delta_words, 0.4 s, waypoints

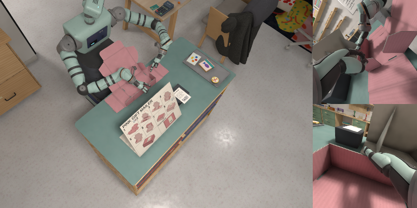R -13 1393 850, 45 86 24, 59 -9 -80, 0, tips 54 80 67, 19 68 88, 4 71 94. L 63 1342 998, -10 97 -22, 43 24 87, 0, tips 28 -65 79, 25 -94 101, 4 -34 54. Base. Camera 2239, 5 89 46, 100 -5 0

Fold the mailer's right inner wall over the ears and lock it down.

R right 1 down 11 away 1 tipaway 2t499500500i500500500m500500500 L right 64 down 15 away 88 tipaway 8 ccw 29 tipright 1t500500500i499501501m500500500 B500500500
